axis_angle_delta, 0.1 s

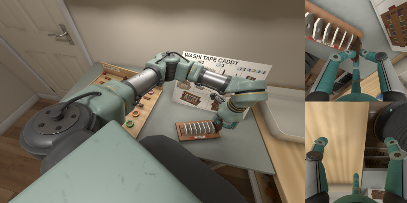R 303 -470 150, 0 0 -100, 0 100 0, 142, tips 0 -82 147, 71 41 147, -71 41 147. L 494 -15 97, 15 -2 -99, 96 26 14, 10, tips 0 15 146, 6 -4 144, -14 -8 146. Base. Head 42 52. Camera 81 47 594, 46 41 -78, 66 -75 0

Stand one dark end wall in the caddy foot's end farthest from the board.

right rotation: -0.99 0.15 -0.04 0.1
left position: 0.0 -0.1 -0.3; rotation: 0.13 0.11 0.99 0.5; gripper: 0.0; thumb: 0.0 -0.4 -0.2; index: -0.9 0.6 -0.5; middle: 0.6 -0.2 -0.2
base: 0.0 0.0 0.0
head: -0.1 -0.1
